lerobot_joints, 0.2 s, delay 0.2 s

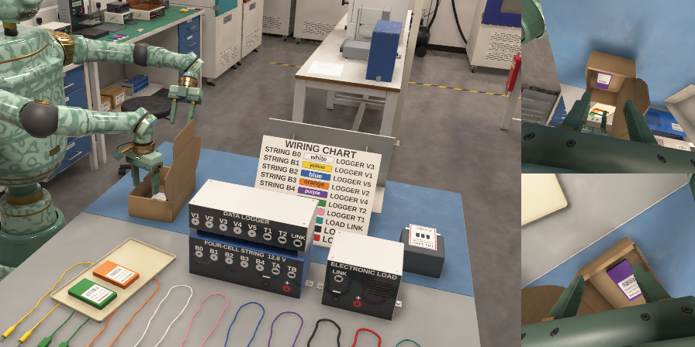R joints 95 22 -105 82 117 -89 19, 524 -109 116, 0 0 -100, -92 39 0, 72. L joints 81 49 -72 87 135 -89 -30, 529 195 216, 1 -58 -81, 100 0 0, 50. Torso joints 353. Base. Camera 1114 -1379 893, -16 87 -46, 98 21 5
{"right_j1.pos": 95.2, "right_j2.pos": 22.5, "right_j3.pos": -105.0, "right_j4.pos": 82.3, "right_j5.pos": 117.2, "right_j6.pos": -88.6, "right_j7.pos": 18.7, "right_grip.pos": 66, "left_j1.pos": 81.0, "left_j2.pos": 49.3, "left_j3.pos": -72.0, "left_j4.pos": 87.1, "left_j5.pos": 135.0, "left_j6.pos": -89.2, "left_j7.pos": -30.3, "left_grip.pos": 46, "t1.pos": 353.0, "forward.pos": 0.0, "left.pos": 0.0, "turn_left.pos": 0.0}

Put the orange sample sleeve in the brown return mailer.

{"right_j1.pos": 97.1, "right_j2.pos": 31.5, "right_j3.pos": -106.9, "right_j4.pos": 85.9, "right_j5.pos": 117.4, "right_j6.pos": -87.2, "right_j7.pos": 30.0, "right_grip.pos": 66, "left_j1.pos": 81.0, "left_j2.pos": 49.3, "left_j3.pos": -72.0, "left_j4.pos": 87.1, "left_j5.pos": 135.0, "left_j6.pos": -89.2, "left_j7.pos": -30.3, "left_grip.pos": 46, "t1.pos": 352.9, "forward.pos": 0.0, "left.pos": -0.1, "turn_left.pos": 0.0}
